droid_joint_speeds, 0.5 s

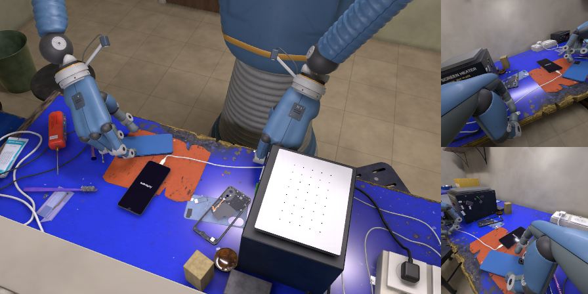R joints 101 54 43 91 -19 -21 -38, 661 -291 36, -23 45 -87, 90 43 -1, 38, tips 27 31 190, 27 119 192, 11 70 120, -18 64 106. L joints 116 7 22 125 11 49 -10, 563 74 16, 4 -26 -97, -100 0 -4, 0, tips 30 -59 176, 33 -88 179, 11 -72 101, -19 -69 90. Torso joints 260. Camera 1190 153 829, -59 -19 -79, -33 94 2

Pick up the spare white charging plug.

[0.00, 0.00, 0.00, 0.00, 0.00, 0.00, 0.00, 0.76, 0.000, 0.000, 0.000, 0.000, 0.000, 0.000, 0.000, 0.000, 0.000, 0.000, 0.000, 0.000, 0.01, -0.05, 0.03, -0.01, 0.06, 0.00, 0.00, 1.00, 0.000, 0.000, 0.000, 0.000, 0.000, 0.000, 0.000, 0.000, 0.000, 0.000, 0.000, 0.000, 0.000]
